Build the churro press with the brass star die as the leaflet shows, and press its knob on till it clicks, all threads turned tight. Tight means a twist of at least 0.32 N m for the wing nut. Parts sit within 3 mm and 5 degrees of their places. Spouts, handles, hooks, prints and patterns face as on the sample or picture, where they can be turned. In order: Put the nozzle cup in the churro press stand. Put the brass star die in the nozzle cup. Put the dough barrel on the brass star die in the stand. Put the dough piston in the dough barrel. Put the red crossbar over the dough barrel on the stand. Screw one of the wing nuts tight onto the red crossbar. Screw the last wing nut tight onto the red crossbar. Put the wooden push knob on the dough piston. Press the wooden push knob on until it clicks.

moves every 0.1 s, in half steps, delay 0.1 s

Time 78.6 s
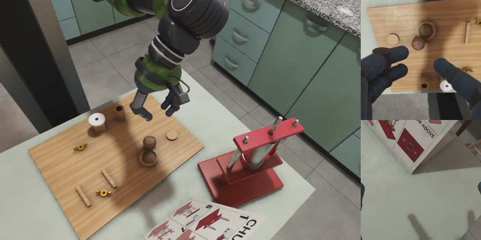C554 R421619238562577485503478402126t500425646i512574647m488574647e368563313 L489607329500600501411500455028t500523646i512478647m488478647e454569405

L430546513499546501500
L432546512499546501500
L433548511499546501500
L435548512499546501500
L435548512499546501500
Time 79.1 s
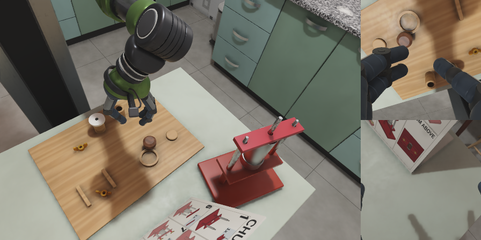C554 R421619238562577485503478403126t500425646i512574647m488574647e368563313 L474618331500600501401500488028t500523646i512478647m488478647e450569409

L433550514500546500500
L435550512500546500500
L435552512500546500500
L436552511499546501500
L435552512499544501500
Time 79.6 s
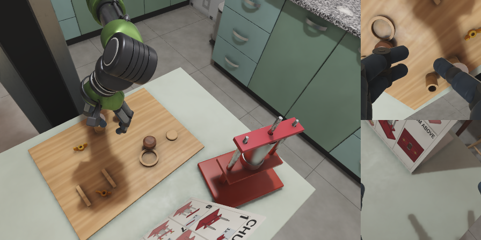C554 R421619238562577485503478402126t500425646i512574647m488574647e368563313 L460629333500600501403500524028t500523646i512478647m488478647e448569411

L436552511499544501500
L436552511500546500500
L436556511500546500500
L435558512500546500500
L430566513499544501500
